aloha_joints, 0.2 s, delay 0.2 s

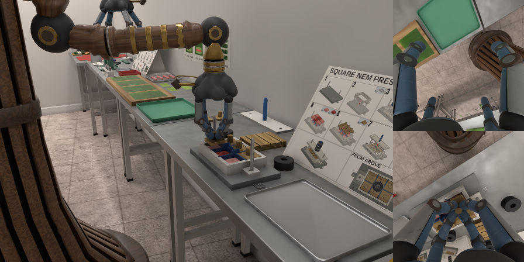R joints 63 -19 -29 111 -9 -93 -35, 389 -369 89, 0 -1 -100, 100 -1 0, 12, tips 0 -17 179, 16 0 179, 0 15 179, -16 0 178. L joints 80 53 -111 136 50 -104 148, 425 252 325, 0 0 -100, 0 -100 0, 195, tips 0 110 179, 110 0 179, 0 -110 179, -110 0 179. Torso joints 592. Base. Camera -236 -1057 424, 59 73 -34, 77 -63 -2
[1.401, 0.925, -1.933, 2.370, 0.875, -1.807, 2.577, 1.00, 0.000, 0.110, 0.179, 0.110, 0.000, 0.179, 0.000, -0.110, 0.179, -0.110, 0.000, 0.179, 1.105, -0.338, -0.509, 1.937, -0.162, -1.630, -0.619, 0.06, 0.000, -0.017, 0.179, 0.016, 0.000, 0.179, 0.000, 0.015, 0.179, -0.016, 0.000, 0.178, 0.592, 0.000, 0.000, 0.000]

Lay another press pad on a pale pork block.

[1.401, 0.925, -1.934, 2.370, 0.875, -1.807, 2.577, 1.00, 0.000, 0.110, 0.179, 0.110, 0.000, 0.179, 0.000, -0.110, 0.179, -0.110, 0.000, 0.179, 1.101, -0.336, -0.503, 1.894, -0.160, -1.589, -0.614, 0.00, 0.000, -0.007, 0.174, 0.003, 0.000, 0.171, 0.000, 0.001, 0.171, -0.005, -0.001, 0.172, 0.592, 0.000, 0.000, 0.000]
